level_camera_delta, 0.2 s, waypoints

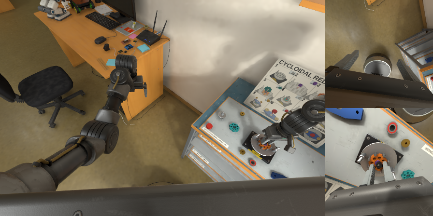R 505 687 259, 0 100 0, -100 0 3, 24. L -150 620 494, 0 100 0, 100 0 5, 110. Base. Camera 768, 0 83 55, 100 0 0

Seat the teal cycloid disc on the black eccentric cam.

R498472501 L500500500
